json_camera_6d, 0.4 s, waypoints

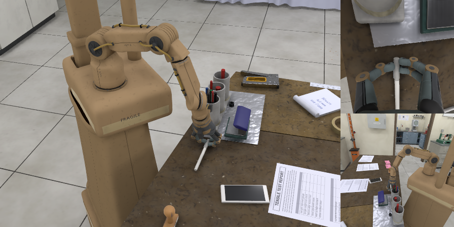R 133 104 1313, 24 63 74, 93 8 -37, 5, tips 0 -11 107, 10 9 109, -10 8 108. Camera 887, -5 -80 -60
{"arm": {"position": [0.133, 0.104, 1.313], "rotation": [0.290, -0.770, 0.569, 0.927, 0.078, -0.367], "gripper": 0.005, "thumb": [0.000, -0.011, 0.107], "index": [0.010, 0.009, 0.109], "middle": [-0.010, 0.008, 0.108]}}

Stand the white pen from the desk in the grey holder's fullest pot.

{"arm": {"position": [0.149, 0.056, 1.284], "rotation": [0.389, -0.761, 0.520, 0.868, 0.114, -0.483], "gripper": 0.000, "thumb": [0.000, -0.006, 0.104], "index": [0.010, 0.003, 0.106], "middle": [-0.010, 0.003, 0.106]}}
